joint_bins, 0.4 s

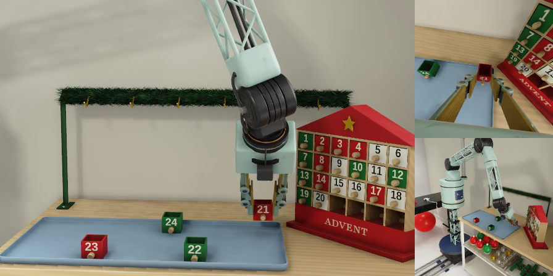R joints 12 68 89 59 50 30, 866 52 86, 3 66 -75, 100 -3 1, 43. Torso joints 341. Base. Camera 796 -1362 448, -4 99 -15, 100 4 1

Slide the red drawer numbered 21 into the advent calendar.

133 118 143 155 120 125 48 128 128 128 128
